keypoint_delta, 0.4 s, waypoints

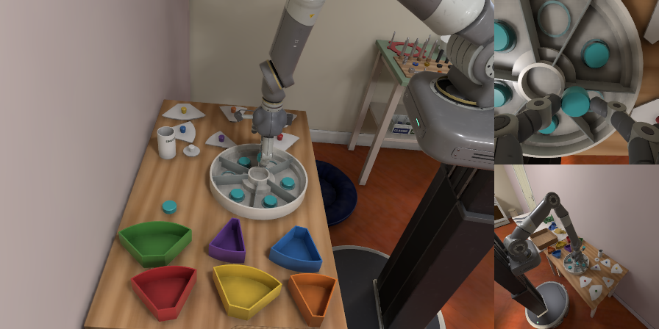R 117 728 912, 0 100 4, 1 -4 100, 36, tips 0 -32 176, 30 112 166, 0 27 178, -30 112 167. Camera 812, 6 65 76, 100 -9 0

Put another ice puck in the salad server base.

R529501532494500517513501485t500503499i500500500m500496499r500500500
